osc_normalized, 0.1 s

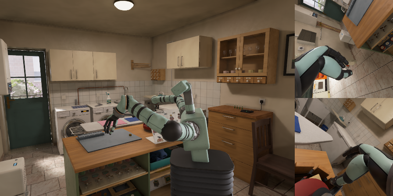R 418 -781 1074, 1 -29 -96, -12 -95 29, 67, tips 12 0 104, 17 79 106, 3 79 105. L 495 386 1170, 19 30 -93, -85 53 -1, 15, tips 13 -26 105, 17 -54 105, 4 -53 105. Base. Camera 87 1262 1474, 21 -97 -12, -98 -21 -1

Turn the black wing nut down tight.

[-0.017, 0.001, 0.001, 0.000, 0.000, 0.000, -0.66, 0.000, 0.000, 0.000, 0.000, 0.000, 0.000, 0.000, 0.000, 0.000, 0.000, 0.000, 0.000, 0.000, 0.000, 0.000, 0.63, 0.000, 0.000, 0.000, 0.000, 0.000, 0.000, 0.000, 0.000, 0.000, 0.000, 0.000, 0.000]
